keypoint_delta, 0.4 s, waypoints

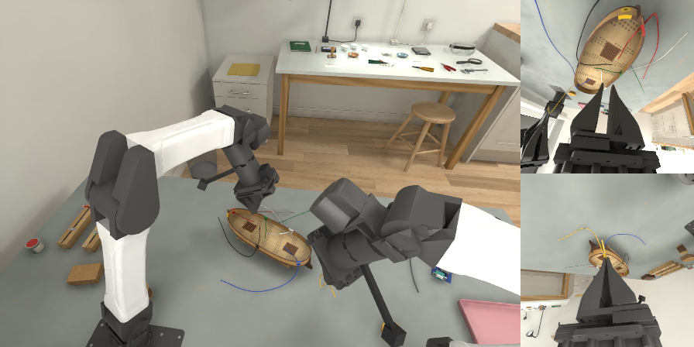R 133 496 235, -28 90 33, -83 -5 -56, 2. L -17 533 446, 42 88 -21, 29 8 95, 14. Camera 651, 0 68 74, 100 0 0

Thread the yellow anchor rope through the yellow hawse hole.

R464482495469483517472487501 L460501513496503514528491515
